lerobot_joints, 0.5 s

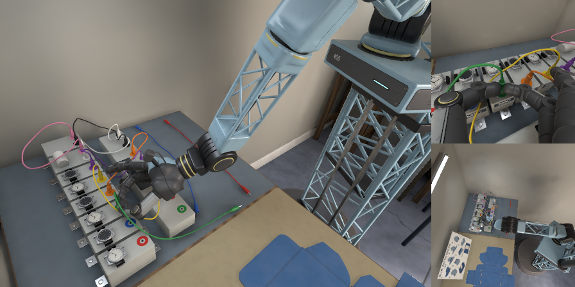R joints -36 71 -20 104 15 -50 109, 860 214 84, 88 8 -46, 9 -100 0, 3, tips 0 -16 159, 30 94 177, 0 10 162, -30 95 177. Torso joints 693. Base. Camera 756 662 612, -22 -76 -61, -97 21 9
{"j1.pos": -36.3, "j2.pos": 70.8, "j3.pos": -20.3, "j4.pos": 103.8, "j5.pos": 14.7, "j6.pos": -49.9, "j7.pos": 109.0, "grip.pos": 2, "thumb_x.pos": 0.0, "thumb_y.pos": -16.0, "thumb_z.pos": 159.5, "index_x.pos": 30.3, "index_y.pos": 94.3, "index_z.pos": 176.5, "middle_x.pos": 0.0, "middle_y.pos": 10.4, "middle_z.pos": 162.0, "ring_x.pos": -30.3, "ring_y.pos": 94.9, "ring_z.pos": 176.5, "t1.pos": 693.4, "forward.pos": 0.0, "left.pos": 0.0, "turn_left.pos": 0.0}

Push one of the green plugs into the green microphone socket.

{"j1.pos": -36.6, "j2.pos": 70.1, "j3.pos": -20.7, "j4.pos": 104.2, "j5.pos": 14.4, "j6.pos": -49.3, "j7.pos": 109.2, "grip.pos": 9, "thumb_x.pos": 0.0, "thumb_y.pos": -19.2, "thumb_z.pos": 157.2, "index_x.pos": 30.3, "index_y.pos": 125.0, "index_z.pos": 156.6, "middle_x.pos": 0.0, "middle_y.pos": 17.6, "middle_z.pos": 159.7, "ring_x.pos": -30.3, "ring_y.pos": 128.7, "ring_z.pos": 152.8, "t1.pos": 692.7, "forward.pos": 0.0, "left.pos": 0.0, "turn_left.pos": 0.0}
